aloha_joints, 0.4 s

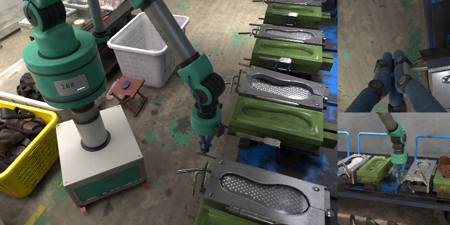R joints -30 34 36 69 0 41 45, 718 403 817, -1 0 -100, 25 97 0, 5. Torso joints 143. Camera 1248 87 1603, -68 24 -69, 39 92 -6
[-0.527, 0.597, 0.630, 1.200, 0.008, 0.717, 0.777, 0.04, 0.143]

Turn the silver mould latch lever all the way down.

[-0.492, 0.535, 0.585, 1.209, 0.001, 0.814, 0.750, 0.06, 0.143]
